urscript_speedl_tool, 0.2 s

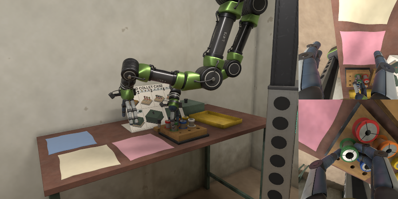R 125 396 1193, 0 100 0, 32 0 95, 26, tips 0 -21 144, 12 22 146, -12 22 146. L -110 281 980, 0 100 0, -40 0 92, 126, tips 0 75 145, 12 -74 147, -12 -74 147. Base. Camera 474, -1 20 98, 100 4 0

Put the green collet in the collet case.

speedl(in_tool([-0.001, 0.000, 0.015, 0.00, 0.00, 0.00]), a=5) # right
rq_move(232) # right
set_thumb([0.000, 0.000, 0.000]) # right
set_index([0.000, 0.000, 0.000]) # right
set_middle([0.000, 0.000, 0.000]) # right
speedl(in_tool([0.000, 0.000, 0.000, 0.00, 0.00, 0.00]), a=5) # left
rq_move(0) # left
set_thumb([0.000, 0.000, 0.000]) # left
set_index([0.000, 0.000, 0.000]) # left
set_middle([0.000, 0.000, 0.000]) # left
set_base([0.000, 0.000, 0.00])
